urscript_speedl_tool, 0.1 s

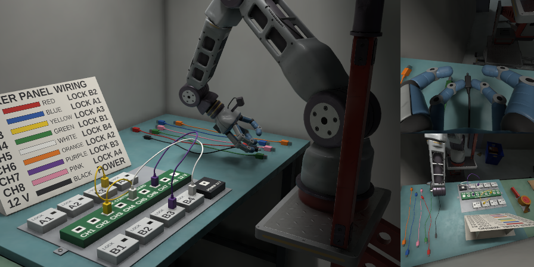R 179 471 1341, 77 60 -19, -33 13 -93, 47, tips 18 -30 130, 18 32 130, -18 14 145, -18 -11 144. Base. Camera 533, 0 31 95, 100 -1 0

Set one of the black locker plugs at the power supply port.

speedl(in_tool([-0.002, -0.013, -0.063, 0.98, -0.44, -0.40]), a=5)
rq_move(162)
set_thumb([0.000, 0.000, 0.000])
set_index([0.000, 0.000, 0.000])
set_middle([0.000, 0.000, 0.000])
set_ring([0.000, 0.000, 0.000])
set_base([0.000, 0.000, 0.00])
